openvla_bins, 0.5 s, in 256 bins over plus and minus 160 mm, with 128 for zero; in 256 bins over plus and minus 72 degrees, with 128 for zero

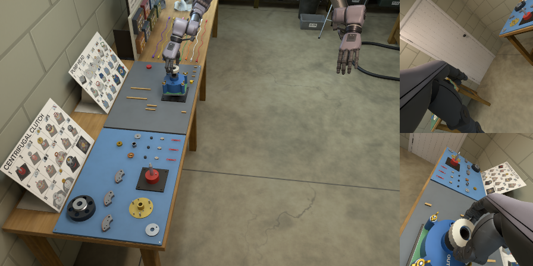R -141 -353 1832, -1 72 70, -46 61 -64, 52, tips 15 14 124, 24 81 125, 5 81 125, -12 43 56, -28 40 51. L 611 -281 1432, 11 89 44, 52 -43 74, 96, tips 15 12 123, 26 -105 124, 5 -106 125, -16 -106 122, -40 -102 103. Base. Camera 1213, 0 -71 -70

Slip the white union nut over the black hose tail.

128 135 135 128 128 128 99 128 128 128 128 128 128 128 128 128 128 128 128 128 128 128 128 128 128 128 128 128 255 128 128 128 128 128 128 128 128 128 128 128 128 128 128 128 128 128 128
